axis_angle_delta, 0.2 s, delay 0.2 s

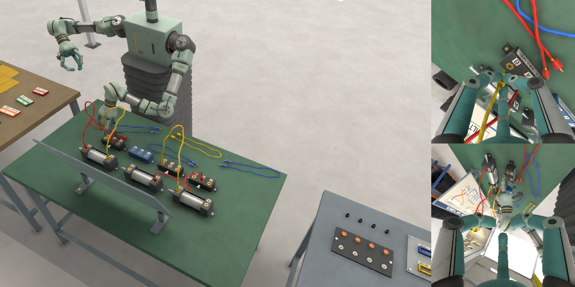R 417 -211 351, 31 70 -64, -91 41 0, 28, tips 0 -22 133, 19 11 132, -18 11 132. L 519 -11 96, 39 -12 -91, -88 22 -41, 8, tips 0 9 144, 10 -4 145, -14 -8 146. Base. Camera 1329 1013 1234, -64 -28 -71, -46 89 6

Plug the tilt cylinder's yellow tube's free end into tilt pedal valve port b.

right position: 0.0 0.0 0.0; gripper: 2.8; thumb: 0.0 0.0 -0.1; index: 0.0 0.0 0.0; middle: 0.0 0.0 0.0
left position: 0.2 -0.1 -1.9; rotation: 0.88 0.22 0.42 1.2; gripper: 2.3; thumb: 0.0 -2.2 -1.6; index: -3.1 1.6 -2.7; middle: 3.3 1.9 -2.6
base: 0.0 0.0 0.0
